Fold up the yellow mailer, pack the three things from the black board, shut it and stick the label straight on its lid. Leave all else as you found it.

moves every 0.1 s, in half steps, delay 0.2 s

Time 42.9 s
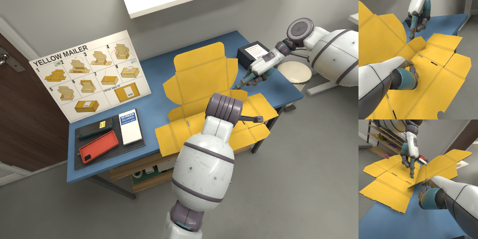C556 R565653385486599497404486478000t536602607i533659638m508554593e645599298 L524655332499598482491481402000t537398608i529337635m508446593e474628217

hold
R510502513499500497500 L500498500
R522504525 L498482499487504501500
R528504532502500496500 L479478497486516502500
R527504529502500496500i500500499 L459482495487528505500i500498498
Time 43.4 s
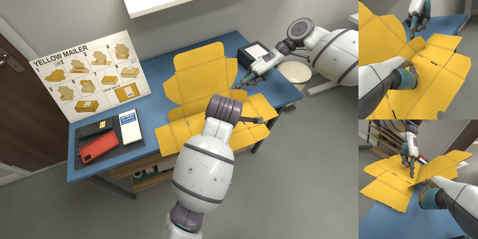C556 R565653386486599497403486478000t536602607i533659637m508554593e645598298 L524655332499598482491482402000t537398608i530337634m508446593e473628217

R517500516 L444486493486536507500
L445488496487538505500
L446490498489538506500
L450492500489538506500
L449490502489538506500
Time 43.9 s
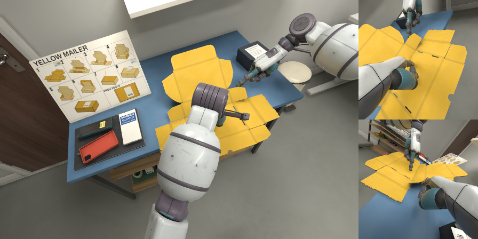C556 R570653391488599498403488478000t536602607i533659636m508554593e644595301 L514651330489596474470471409000t537398608i531339637m508446593e466621222

L450490504489538504500
L452490505491536505500
L455492504491536505500
L457492507490536507500
L459492508489538506500
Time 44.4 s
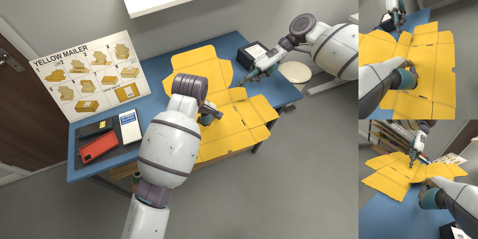C556 R570653391489599498403488478000t536602607i533659636m508554593e644595301 L501649331475593472444462427000t537398608i531340637m508446593e457613227

L462490512489538506500
L464494513491536505500
L475510513493530506500
L486524511496522505500
L499522508497512503500
